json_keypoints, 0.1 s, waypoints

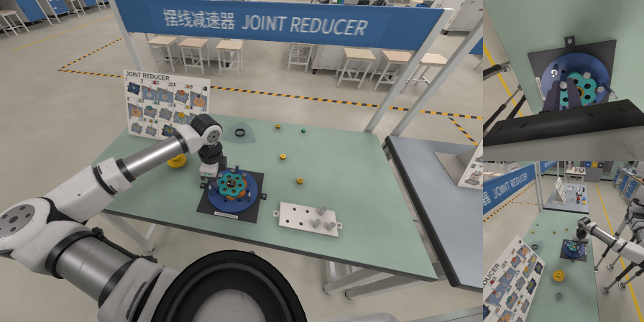R 631 23 895, 0 0 -100, 97 -26 0, 15. Base. Head -9 49. Camera 247 -12 1422, 65 -10 -75, -15 -99 0
{"arm": {"points": [631.1, 22.9, 1015.5, 614.8, 27.8, 895.5, 648.1, 18.8, 895.5]}, "base": [0.0, 0.0, 0.000], "head": [-0.149, 0.849]}

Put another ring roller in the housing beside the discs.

{"arm": {"points": [631.3, 24.0, 1010.6, 621.8, 26.0, 890.5, 641.1, 20.8, 890.6]}, "base": [-0.2, 0.3, 0.001], "head": [-0.161, 0.851]}
